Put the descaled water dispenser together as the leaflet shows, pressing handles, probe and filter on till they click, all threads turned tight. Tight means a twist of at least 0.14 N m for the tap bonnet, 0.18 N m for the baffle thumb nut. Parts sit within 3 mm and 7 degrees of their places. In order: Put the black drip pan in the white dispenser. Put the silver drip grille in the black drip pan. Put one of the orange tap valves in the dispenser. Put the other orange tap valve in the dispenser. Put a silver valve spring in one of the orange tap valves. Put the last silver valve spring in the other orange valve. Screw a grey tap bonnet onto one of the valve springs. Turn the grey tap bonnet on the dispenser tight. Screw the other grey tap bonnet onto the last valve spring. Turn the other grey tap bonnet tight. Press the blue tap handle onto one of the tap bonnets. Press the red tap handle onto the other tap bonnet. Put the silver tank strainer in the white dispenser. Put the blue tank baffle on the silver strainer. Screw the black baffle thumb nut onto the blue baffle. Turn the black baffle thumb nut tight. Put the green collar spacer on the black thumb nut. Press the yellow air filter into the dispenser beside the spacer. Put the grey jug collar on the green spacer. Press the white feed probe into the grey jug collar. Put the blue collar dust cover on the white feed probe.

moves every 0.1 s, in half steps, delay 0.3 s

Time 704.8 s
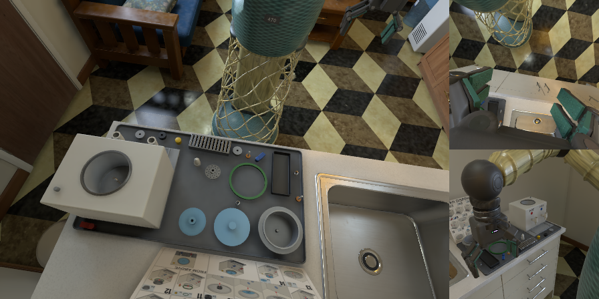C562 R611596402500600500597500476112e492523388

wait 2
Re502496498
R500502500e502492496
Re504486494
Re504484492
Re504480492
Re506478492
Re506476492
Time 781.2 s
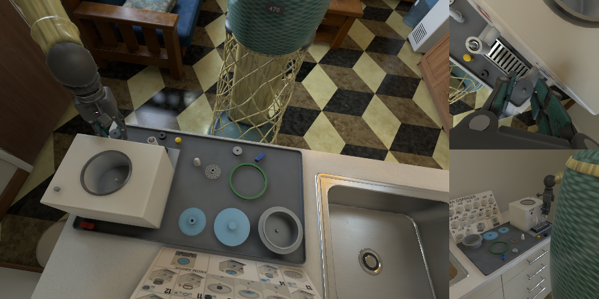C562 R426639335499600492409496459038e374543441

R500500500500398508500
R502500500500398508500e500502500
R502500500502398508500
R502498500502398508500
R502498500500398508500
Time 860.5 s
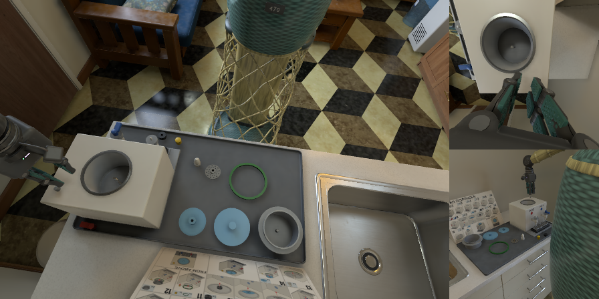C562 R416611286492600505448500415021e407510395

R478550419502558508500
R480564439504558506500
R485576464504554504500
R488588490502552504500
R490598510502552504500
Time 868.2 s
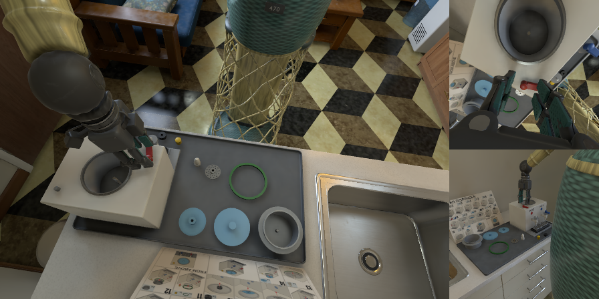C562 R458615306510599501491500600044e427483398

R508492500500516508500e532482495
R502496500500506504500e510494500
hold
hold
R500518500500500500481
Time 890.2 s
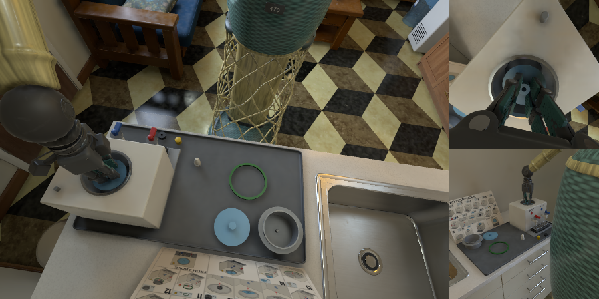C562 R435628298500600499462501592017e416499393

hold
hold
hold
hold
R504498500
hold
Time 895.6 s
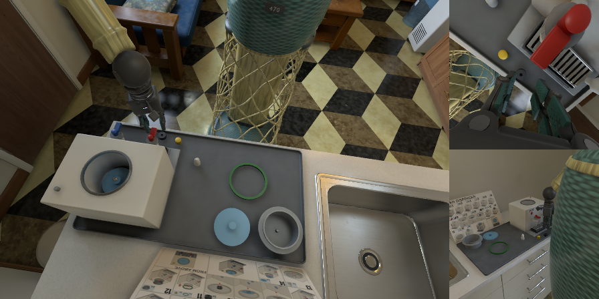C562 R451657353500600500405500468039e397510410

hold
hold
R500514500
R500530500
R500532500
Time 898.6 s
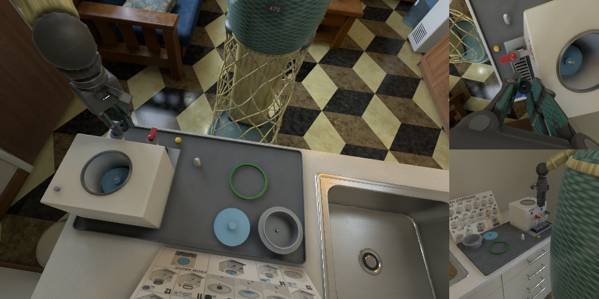C562 R438618328500600499437499422022e394502426

R491502408498466500500
R494514436498472502500
R499526462498480502500
R500544484
R500558496498498500500
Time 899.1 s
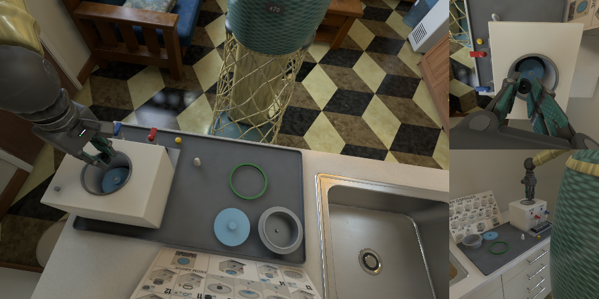C562 R435614300500600500465500406022e401508405

R500558502
R500546502
R502524502
hold
hold
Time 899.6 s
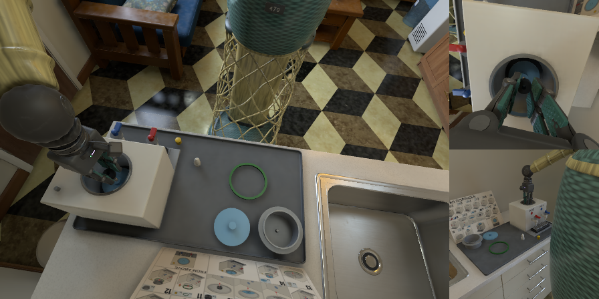C562 R435628298500600499469499405022e401514400

R502498500
hold
R502508500
R502514500
R502514500
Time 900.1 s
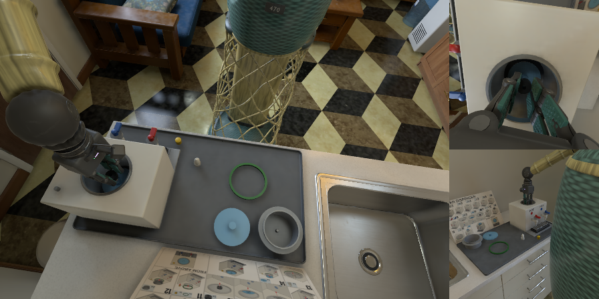C562 R435629298499600499469499405022e401515400

R502510500
R502506502
hold
hold
hold
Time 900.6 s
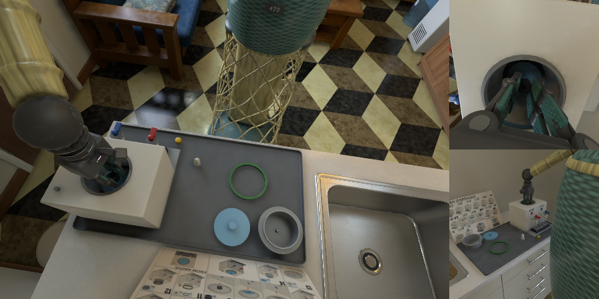C562 R436632298500600499469499405022e401516399

R500506500500498500508
R500512500
R500508500500500500500
R502502500500508500500
R502500500500542500500e514484492
R502500500500578500500
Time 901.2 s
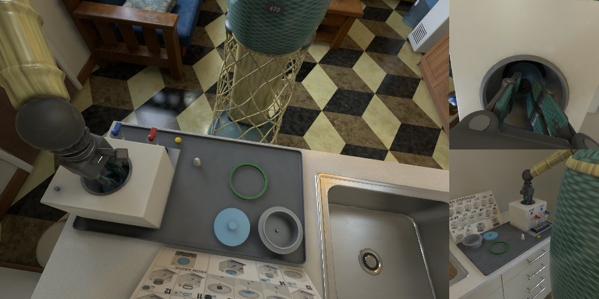C562 R435633298500600499470499405023e401517398

R502500500500594500500
R502500500500596500500
R502500500500598500500e534466483
R502500500502598500500
R502500500502598502500
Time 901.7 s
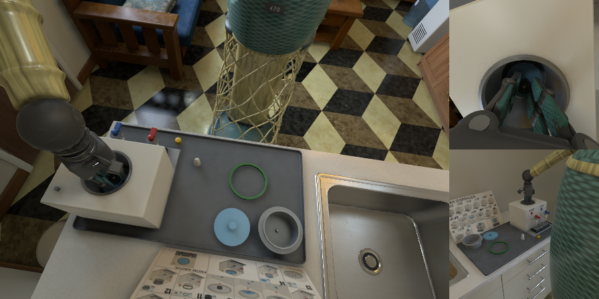C562 R435633298500600499429499430023e404512397

R502500500500598502500
R502500500500598500500e543464481
R502500500500596500500
R502500500500596502500
R502500500500598502500
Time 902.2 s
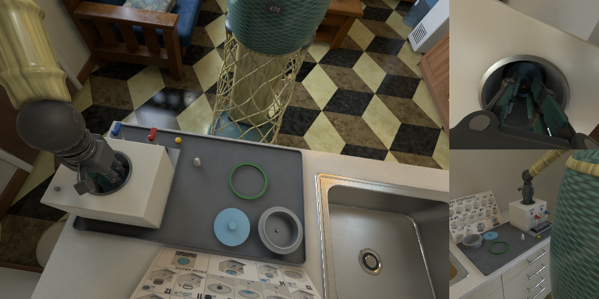C562 R435633298500600499403500524023e416502392

R502500500502598500500e557468474
R502500500502598500500
R502500500502598502500
R502500500500596502500
R502500500500596502500e565476474
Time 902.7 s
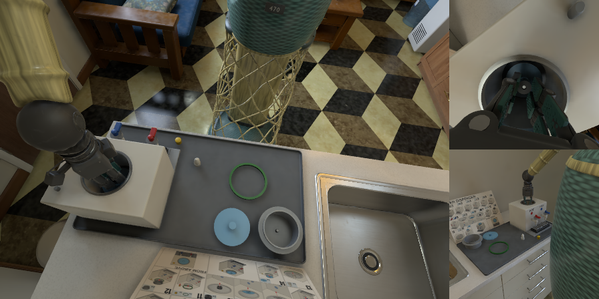C562 R435633298500600499460501592023e430493386

R502500500502598500500
R502500500502598500500
R502500500502590500510
R502500500500556502508e530494487
hold
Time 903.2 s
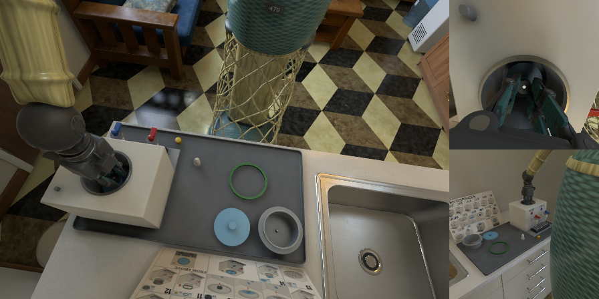C562 R435634298500600499549501587023e445487380

R500500502500502500500
R500502502502492500500
R500506500500454500500
R502510500500414500500
R500508502500396500500e435524522
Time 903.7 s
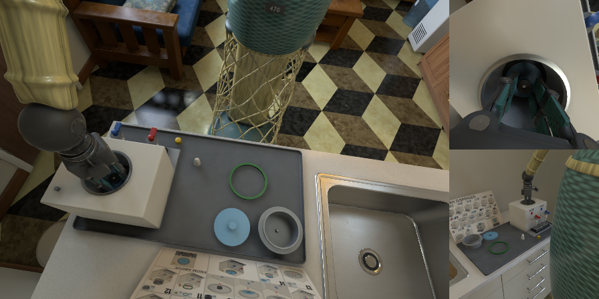C562 R436634298499600499576501565031e449487378

R498502500500392500500e435524526
R500498500500392500500
R502498500500394500500e435530528
R502500500500394498500
R500502500500392498500e443534524
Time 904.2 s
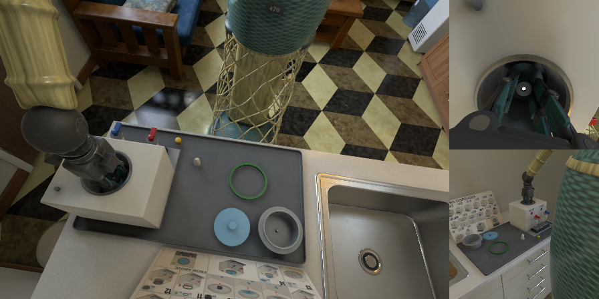C562 R435635298499600499501501600031e432493384

R498500500498392500500
R502500500498394500500
R504500500500394500500
R502498500500392500500
R500500500500392500500e461536517
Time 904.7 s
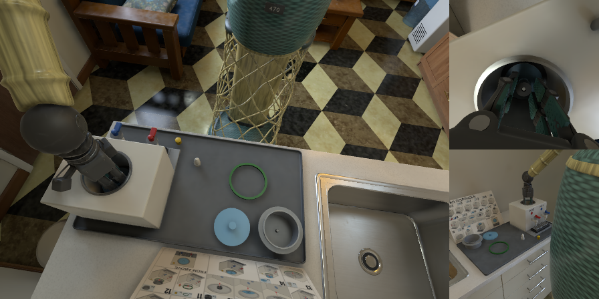C562 R435635298499600499416500554031e416502391

R500500500500394500500
R502500500500394500500
R502500500500392500500
R502500500500392500500e476530513
R500500502500392500500
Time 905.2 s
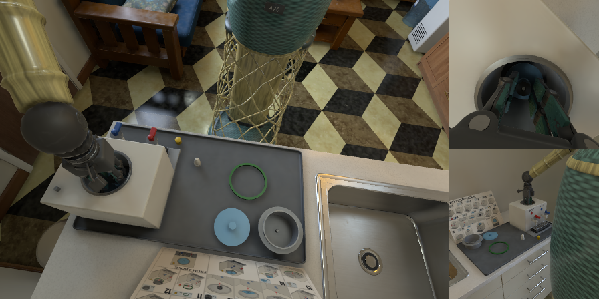C562 R435635298499600499410499457031e405513396

R502498500500392500500
R502498500502394500500
R502500500500396500500
R500500500500396500500
R500500500500396500500
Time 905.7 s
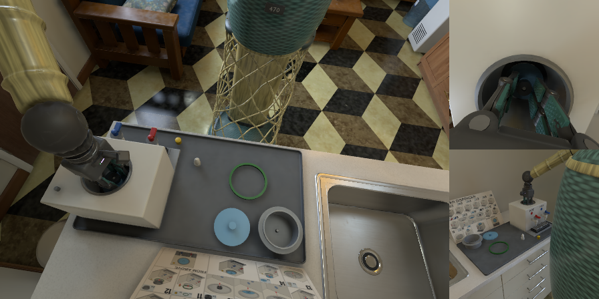C562 R436635298499600499489499401031e399521399

R502498500500398500500
R502500502500398500500e490516504
R502500500500398500500
R502500500500398500500
R500500500500398500500
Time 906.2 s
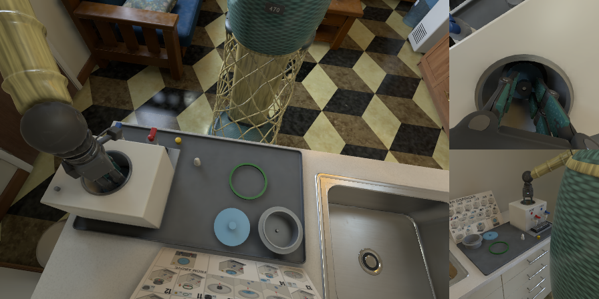C562 R435635298499600499576500435031e395528401

R500498500500424500500
R502500500500466500500
hold
R502498500
hold
